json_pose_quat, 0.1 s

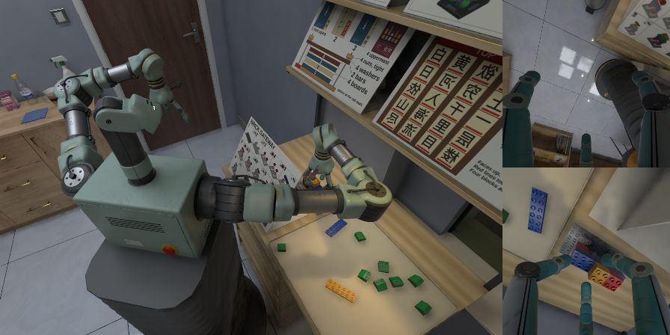R 394 -449 127, 0 0 -100, 77 64 0, 51, tips 0 -33 146, 29 17 146, -29 17 146. L 483 180 337, 0 0 -100, 0 -100 0, 142, tips 0 82 147, 71 -41 147, -71 -41 147. Base. Camera -359 -390 944, 69 20 -70, 20 -98 -8
{"right": {"position": [0.394, -0.449, 0.127], "rotation": [0.000, -0.426, -0.905, 0.001], "gripper": 0.051, "thumb": [0.000, -0.033, 0.146], "index": [0.029, 0.017, 0.146], "middle": [-0.029, 0.017, 0.146]}, "left": {"position": [0.483, 0.180, 0.337], "rotation": [0.001, -1.000, 0.000, 0.001], "gripper": 0.142, "thumb": [0.000, 0.082, 0.147], "index": [0.071, -0.041, 0.147], "middle": [-0.071, -0.041, 0.147]}, "base": [0.000, 0.000, 0.000]}

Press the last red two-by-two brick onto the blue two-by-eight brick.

{"right": {"position": [0.318, -0.475, 0.119], "rotation": [0.001, -0.374, -0.928, 0.000], "gripper": 0.054, "thumb": [0.000, -0.035, 0.146], "index": [0.031, 0.017, 0.146], "middle": [-0.030, 0.017, 0.146]}, "left": {"position": [0.482, 0.181, 0.337], "rotation": [0.000, -1.000, 0.000, 0.001]}}
